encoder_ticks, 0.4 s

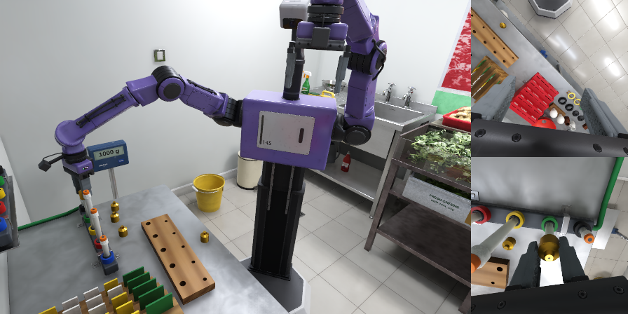R joints 127 24 -40 68 42 -71 164, 478 -617 156, 0 0 -100, -30 -95 0, 29. L joints 159 -5 30 45 57 -152 90, 459 74 582, 0 0 -100, 0 100 0, 94. Torso joints 812. Base. Camera 1107 76 704, -87 -23 -44, -28 96 4
3499,2316,1592,2819,2521,1239,3912,29,3857,1986,2386,2558,2695,323,3074,94,812,0,0,2048

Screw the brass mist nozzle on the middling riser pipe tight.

3495,2314,1592,2815,2521,1241,3916,39,3855,1985,2386,2554,2696,321,3076,94,812,0,0,2048
